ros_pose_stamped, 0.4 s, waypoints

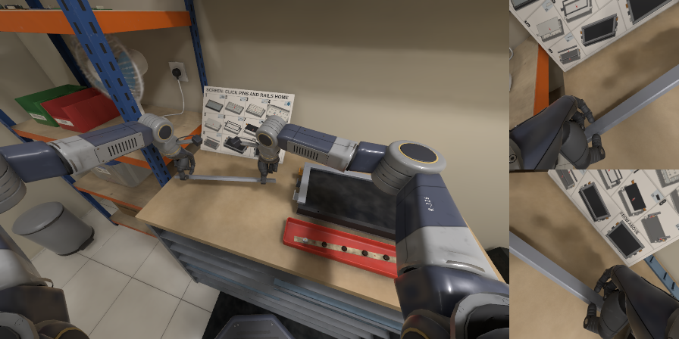R 558 -48 48, -34 3 -94, 94 -8 -34, 12, tips 17 28 107, 17 65 108, 6 45 63, -11 43 56, -22 42 51. L 585 237 50, -33 3 -94, -94 8 33, 12, tips 17 -28 107, 18 -65 108, 6 -45 63, -10 -42 56, -22 -42 51. Base. Camera 118 -2 518, 73 -2 -68, -3 -100 0
right_pose: {position: {x: 0.5585, y: -0.0483, z: 0.0478}, orientation: {x: -0.725, y: -0.666, z: 0.117, w: 0.129}}
right_gripper: {position: 0.0121}
right_thumb: {thumb_x: 0.0170, thumb_y: 0.0278, thumb_z: 0.1066}
right_index: {index_x: 0.0175, index_y: 0.0651, index_z: 0.1076}
right_middle: {middle_x: 0.0064, middle_y: 0.0448, middle_z: 0.0626}
right_ring: {ring_x: -0.0106, ring_y: 0.0426, ring_z: 0.0557}
right_little: {little_x: -0.0221, little_y: 0.0417, little_z: 0.0508}
left_pose: {position: {x: 0.5853, y: 0.2374, z: 0.0500}, orientation: {x: 0.667, y: -0.726, z: -0.125, w: 0.115}}
left_gripper: {position: 0.0123}
left_thumb: {thumb_x: 0.0175, thumb_y: -0.0277, thumb_z: 0.1068}
left_index: {index_x: 0.0183, index_y: -0.0646, index_z: 0.1081}
left_middle: {middle_x: 0.0064, middle_y: -0.0453, middle_z: 0.0625}
left_ring: {ring_x: -0.0099, ring_y: -0.0422, ring_z: 0.0563}
left_little: {little_x: -0.0216, little_y: -0.0415, little_z: 0.0513}
base: {forward: 0.0000, left: 0.0000, turn_left: 0.000}

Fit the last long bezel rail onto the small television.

right_pose: {position: {x: 0.5590, y: -0.0485, z: 0.1555}, orientation: {x: -0.725, y: -0.666, z: 0.117, w: 0.129}}
right_gripper: {position: 0.0000}
right_thumb: {thumb_x: 0.0172, thumb_y: 0.0331, thumb_z: 0.1037}
right_index: {index_x: 0.0187, index_y: 0.0575, index_z: 0.1046}
right_middle: {middle_x: 0.0065, middle_y: 0.0449, middle_z: 0.0627}
right_ring: {ring_x: -0.0108, ring_y: 0.0428, ring_z: 0.0554}
right_little: {little_x: -0.0213, little_y: 0.0408, little_z: 0.0514}
left_pose: {position: {x: 0.5856, y: 0.2371, z: 0.1573}, orientation: {x: 0.667, y: -0.726, z: -0.124, w: 0.115}}
left_gripper: {position: 0.0000}
left_thumb: {thumb_x: 0.0180, thumb_y: -0.0348, thumb_z: 0.1033}
left_index: {index_x: 0.0189, index_y: -0.0560, index_z: 0.1041}
left_middle: {middle_x: 0.0064, middle_y: -0.0445, middle_z: 0.0630}
left_ring: {ring_x: -0.0104, ring_y: -0.0417, ring_z: 0.0567}
left_little: {little_x: -0.0210, little_y: -0.0407, little_z: 0.0520}
base: {forward: -0.0001, left: 0.0001, turn_left: 0.000}
